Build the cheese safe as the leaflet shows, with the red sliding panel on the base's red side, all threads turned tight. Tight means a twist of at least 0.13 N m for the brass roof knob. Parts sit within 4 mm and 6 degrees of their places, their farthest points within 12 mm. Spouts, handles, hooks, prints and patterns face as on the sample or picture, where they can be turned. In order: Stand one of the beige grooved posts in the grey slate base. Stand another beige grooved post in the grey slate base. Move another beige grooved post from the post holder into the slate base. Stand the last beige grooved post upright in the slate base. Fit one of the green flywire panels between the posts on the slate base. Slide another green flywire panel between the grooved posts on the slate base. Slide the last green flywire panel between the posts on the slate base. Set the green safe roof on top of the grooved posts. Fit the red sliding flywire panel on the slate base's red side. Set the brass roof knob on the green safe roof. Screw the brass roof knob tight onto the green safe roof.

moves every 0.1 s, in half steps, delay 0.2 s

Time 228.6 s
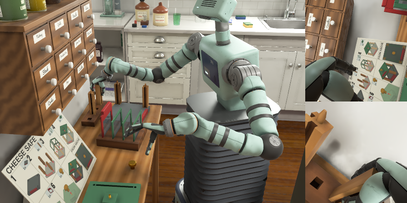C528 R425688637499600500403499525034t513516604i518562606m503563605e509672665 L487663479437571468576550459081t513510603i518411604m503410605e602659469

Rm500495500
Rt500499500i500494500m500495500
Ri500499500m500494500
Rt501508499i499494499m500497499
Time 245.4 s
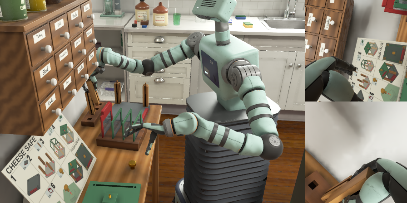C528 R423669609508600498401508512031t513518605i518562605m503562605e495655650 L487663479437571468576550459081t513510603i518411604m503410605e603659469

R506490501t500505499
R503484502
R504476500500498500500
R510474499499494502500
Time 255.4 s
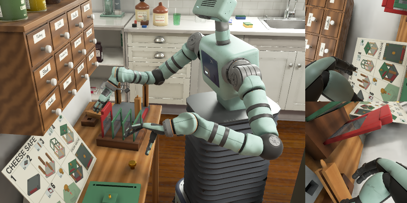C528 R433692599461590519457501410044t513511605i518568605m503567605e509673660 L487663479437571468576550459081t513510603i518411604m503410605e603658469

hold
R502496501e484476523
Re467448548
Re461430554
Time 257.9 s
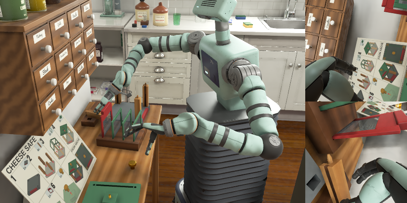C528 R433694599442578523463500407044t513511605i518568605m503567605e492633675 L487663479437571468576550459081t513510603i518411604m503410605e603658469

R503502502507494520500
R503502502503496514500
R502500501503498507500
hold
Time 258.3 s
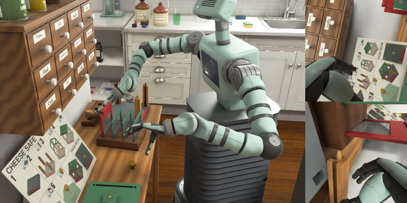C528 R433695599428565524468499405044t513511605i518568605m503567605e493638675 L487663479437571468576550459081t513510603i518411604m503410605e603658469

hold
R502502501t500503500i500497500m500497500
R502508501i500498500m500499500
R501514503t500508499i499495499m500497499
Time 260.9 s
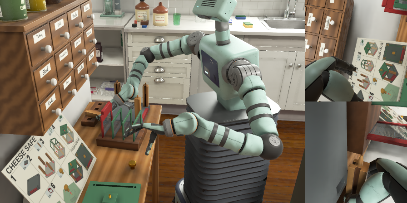C528 R433703599426562525468500405023t513522604i517558605m503558605e495644673 L487663479437571468576550459081t513510603i518411604m503410605e603658469

R502474501e493478500
R503462502498500496500
R505450503496498488500
R507440504493498480500
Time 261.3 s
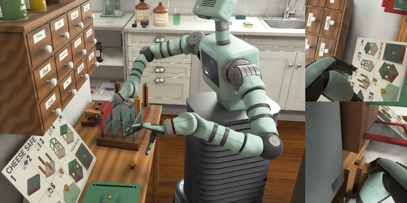C528 R433700599426563525468500405023t513522604i517558605m503557605e494640674 L487663479437571468576550459081t513510603i518411604m503410605e603658469

R506438506490498471500
R509438505488496462500
R510444506486496457500
R510456506484496453500
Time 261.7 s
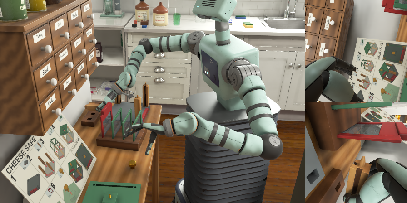C528 R434688599439576519470500405023t513522604i517558605m503557605e492625678 L487663479437571468576550459081t513510603i518411604m503410605e603658469

R509468508484496453500
R508478507484496453500
R508486507484496453500
R509490505485496451500
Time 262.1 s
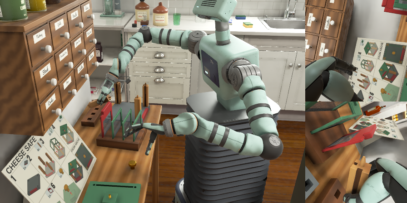C528 R438680600472596507473499404023t513522604i517558605m503557605e492613678 L487663479437571468576550459081t513510603i518411604m503410605e603659469

R510492506485496451500
R511494504485496454500
R511494504485496454500
R511494504485496451500e491550464
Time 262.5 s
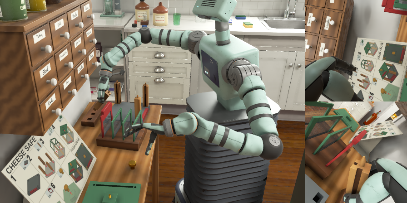C528 R440679601508600495475497403023t513522604i517558605m503557605e491619676 L487663479437571468576550459081t513510603i518411604m503410605e603658469

R510494503486496452500e492558455
R511498504487496455500e491556448
R510502506489496461500e493546445
R509504505492496467500e495536441
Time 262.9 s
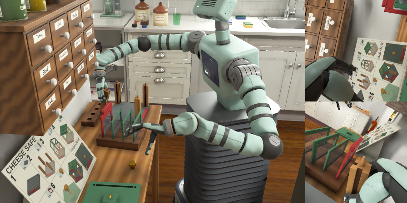C528 R443678601543589486477495403023t513522604i517558605m503557605e489630668 L487663479437571468576550459081t513510603i518411604m503410605e603658469

R508504502494498475500e497528447
R508504502498498485500e497518461
R507504504500498493500e498510476
Re499504486
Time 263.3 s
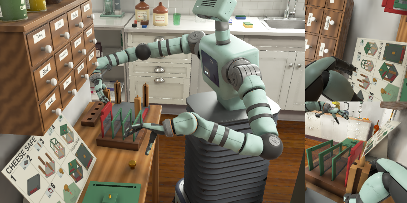C528 R445679601559579482478494403023t513522604i517558605m503557605e489636658 L487663479437571468576550459081t513510603i518411604m503410605e603658469

R503496502
hold
hold
hold
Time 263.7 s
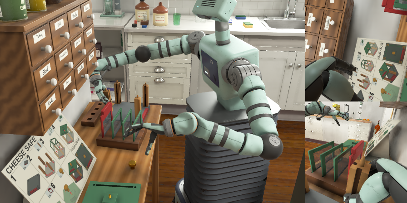C528 R445680602561578483478495402023t513522604i517558605m503557605e489637657 L487663479437571468576550459081t513510603i518411604m503410605e603658469

hold
R504496500
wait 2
R505498503498500503500
R504500505496500507500
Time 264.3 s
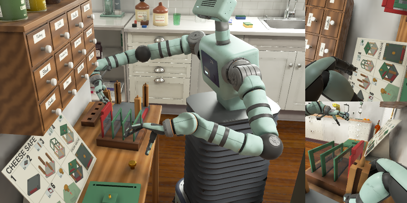C528 R445680601560578483478495402023t513522604i517558605m503557605e489637658 L487663479437571468576550459081t513510603i518411604m503410605e603658469

R504502505493502508500e506516513
R504502505493502508500
hold
R503498502499500502500
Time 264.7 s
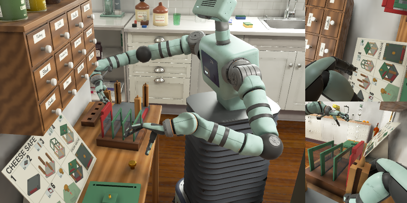C528 R445681602556580479478490403023t513522604i517558605m503557605e490639662 L487663479437571468576550459081t513510603i518411604m503410605e603658469

hold
hold
R502498501
R502500501e499510486
R502506501e502514485
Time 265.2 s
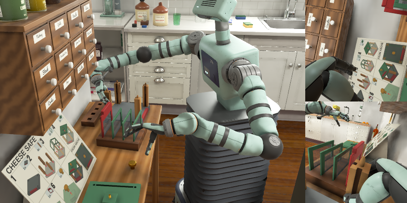C528 R445681602556580479478489403023t513522604i517558605m503557605e490639662 L487663479437571468576550459081t513510603i518411604m503410605e603658469

R502510501e500512484
R504514500m500494497e500512484
R503518502e503512483
R503522502e502514480
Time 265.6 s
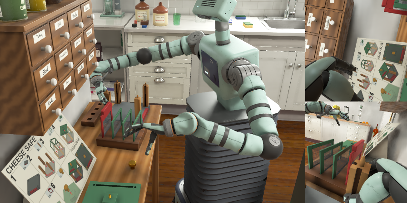C528 R445683602556580478478489403023t513522604i517558605m503557605e491642660 L487663479437571468576550459081t513510603i518411604m503410605e603658469

R503524502e501516482
R501522503e502512485
R501518503t497514496e501510487
Re501506491
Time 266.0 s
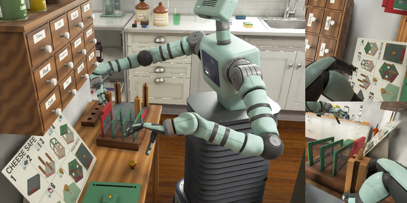C528 R445687602556580478478489403022t516522604i517557605m503557604e491644657 L487663479437571468576550459081t513510603i518411604m503410605e602659469

hold
R505500503t495514496
R505498503
R503498502
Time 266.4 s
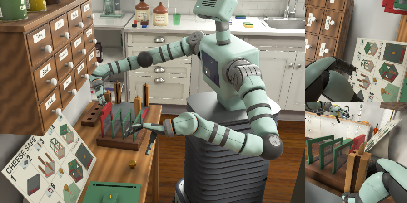C528 R445688602556580478478489403022t516522604i517557605m503557604e491645657 L487663479437571468576550459081t513510603i518411604m503410605e602659469

hold
hold
R498498503500496500500t497522493i500485496m501493498
R498496503500494500500t498527490i500482494m501491497
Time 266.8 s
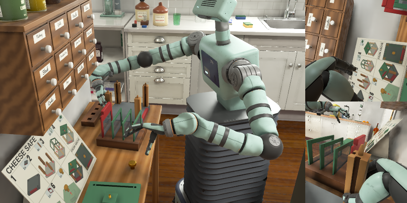C528 R445688602556580479478489403023t514522604i517557605m503557604e491645658 L487663479437571468576550459081t513510603i518411604m503410605e602659469

R500498500i500482494e499500471
R502500501t498528490m500490497e501506479
R503502502t498528489i499482494e500502484
R503506502e500500484
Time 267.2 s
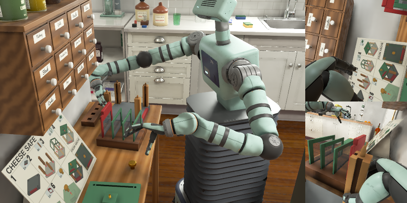C528 R444688602556580480481489402022t514522604i518557605m504556604e491645653 L487663479437571468576550459081t513510603i518411604m503410605e602658469

R503512502e500502481
R503518502e501502479
R502522501e500500477
R502522501e498498476
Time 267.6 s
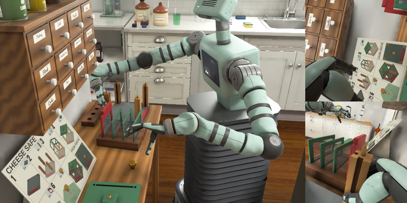C528 R444689602556580480481489402022t514522604i518557605m503556605e491645650 L487663479437571468576550459081t513510603i518411604m503410605e602658469

R503520502
R503516502
R505512503t496527489m501490496
hold
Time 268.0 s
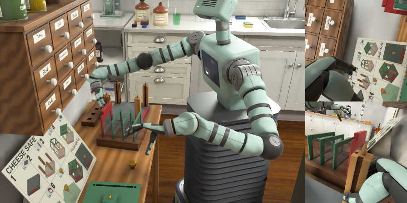C528 R444692602556580480481489403022t514522604i518557605m503556605e490644646 L487663479437570468576550459081t513510603i518411604m503410605e602658469

R503504502
R503498502
hold
hold
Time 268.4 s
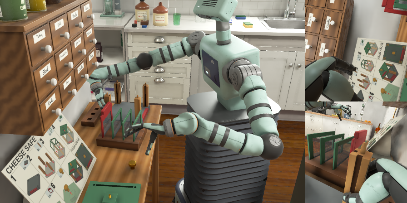C528 R444692602556580480481489402022t514522604i518557605m504556604e491645648 L487663479437571468576550459081t513510603i518411604m503410605e602659469

hold
R503498502t498514496i500490497m500495498
Rt501500500i500499500m500499500
R503496502t500499500i500501500m500501500
Rt500499500i500502500m500502500
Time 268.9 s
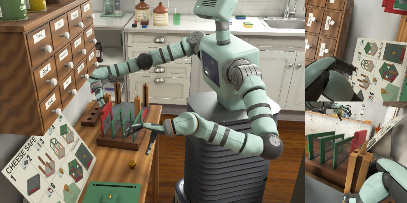C528 R444692602556580480481490402023t514521604i518557605m504557605e491645648 L487663479437571468576550459081t513510603i518411604m503410605e602658469

R503494502t499499500i500502500m500502500
R503492502t499498500i500503500m500503500
R505484503t499491500i500508500m500508500
R505472503t499492500i500507500
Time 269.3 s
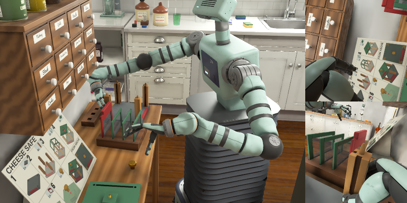C528 R444692602556580480481489402028t514519605i518559605m504559605e491645649 L487663479437571468576550459081t513510603i518411604m503410605e603658469

R506450501t499495500
R504428500
R507416500500504500500
R511414497502510501500
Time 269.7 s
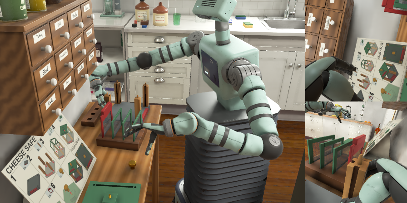C528 R444684602556580480481490402042t513512605i518566605m504566605e491644655 L487663479437571468576550459081t513510603i518411604m503410605e603658469

R517428491502520504500
R524448484502530504500
R529470478502538504500
R534486474504544505500
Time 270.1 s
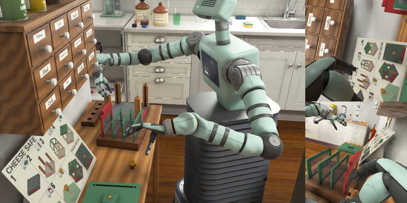C528 R447666599550583475467492406042t513512605i518567605m504566605e493644669 L487663479437571468576550459081t513510603i518411604m503410605e603658469

R536494470506548506500
R537496469506548506500
R537494469506548506500
R537494469507548504500
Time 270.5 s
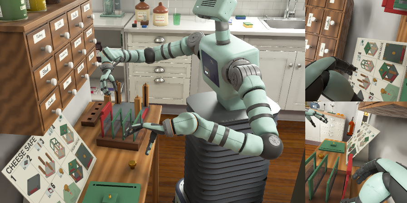C528 R454665592535586463436494423042t513512605i518567605m504566605e499646681 L487663479437571468576550459081t513510603i518411604m503410605e603658469

R537494469506548501500
R537494469506548501500
R536494468509548501500
R534496467509550501500
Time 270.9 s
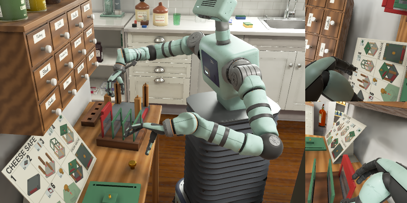C528 R460665586521589459415495447042t513512605i518567605m504566605e499643683 L487663479437571468576550459081t513510603i518411604m503410605e602658469

R525500462509550501500
R512506456508550498500
R496514449508548498500
R483522443508546498500
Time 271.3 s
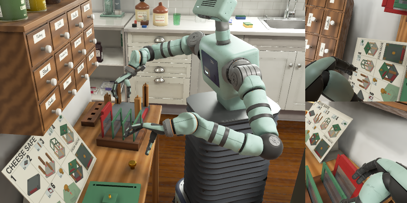C528 R466665576503592461401498487042t513512605i518567605m504566605e493643670 L487663479437571468576550459081t513510603i518411604m503410605e602658469

R477526449505538499500
R478526459503528499500
R484520476503518499500
R492514490501510498500
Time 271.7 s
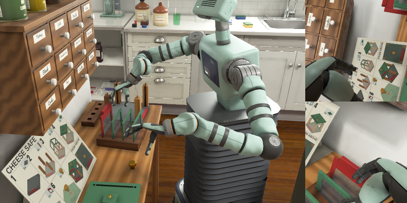C528 R461671566494594465401499513042t513512605i518567605m504566605e490644650 L487663478437571468576550459081t513510603i518411604m503410605e602658469

R498506499
hold
Rm500501501
hold
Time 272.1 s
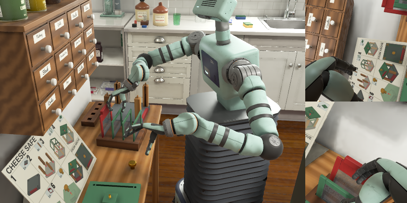C528 R459674563493594466402499520042t513512605i518567605m504566605e491645647 L487663479437571468576550459081t513510603i518411604m503410605e602658469

Rm499501501
hold
R500502500t500506500i500494500m500494500
R499506502t500512500i500489500m500488500
R499514502t500512500i500488500m500487500
R501524503t500511500i500494500m500494500
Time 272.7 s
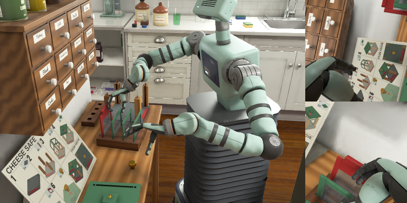C528 R459675563493594466402500520028t513519605i518559606m503559606e491645647 L487663479437571468576550459081t513510603i518411604m503410605e602658469

R501526503502500501500t500504500i500494500m500495499
R502518501t500503500
R502510501t500503499i500496499m500496499
Rt500502500i500499500m500499500
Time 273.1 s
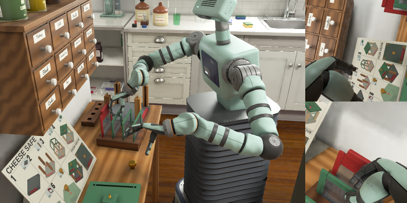C528 R459680563493594467402499519015t513525605i518553606m503553605e492648647 L487663479437571468576550459081t513510603i518411604m503410605e602658469

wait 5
R501498503
hold
hold
R501496503
hold
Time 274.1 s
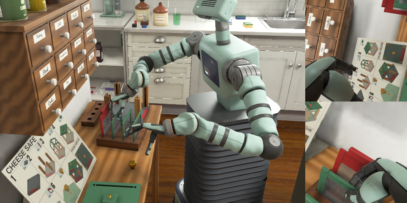C528 R459681563493594467402499520012t513527605i518552606m503551605e492648647 L487663479437571468576550459081t513510603i518411604m503410605e602658469

Rt500503500i500496500m500497500
Rt500505500i500494500m500495500
Rt500506500i500494500m500495500
Rt500506500i500493500m500495500
Rt500501500i500497500m500495500
R502490504t500507498i499494498m500498499
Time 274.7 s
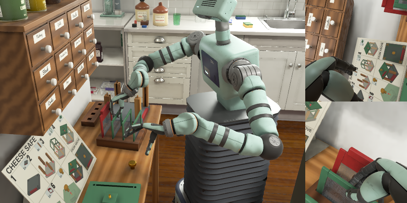C528 R459681563493594467402499520004t513531605i518547606m503547606e492648647 L487663479437571468576550459081t513510603i518411604m503410605e602658469

R502482504t501515494i499491495m500497497
R502470501t502521491i499489494m501496496
R502458501
R502444504t502518493i498488495
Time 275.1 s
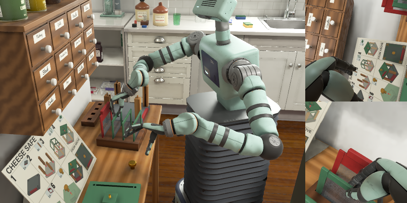C528 R459678563493594467402499520001t513532605i519546605m503546605e491647647 L487663479437571468576550459081t513510603i518411604m503410605e602658469

R502434508t501517493m500494498
R502430520
R502428536
R505434559499500502500e492462549
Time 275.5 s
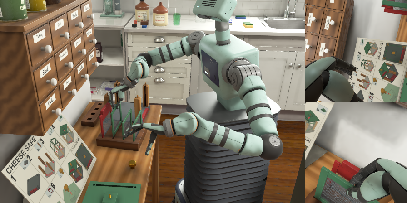C528 R459664565492594467402499520001t513533604i517546606m504547605e489641648 L487663479437571468576550459081t513510603i518411604m503410605e603658469

R505442578
R506448592
R503452600502502501500
R498456601
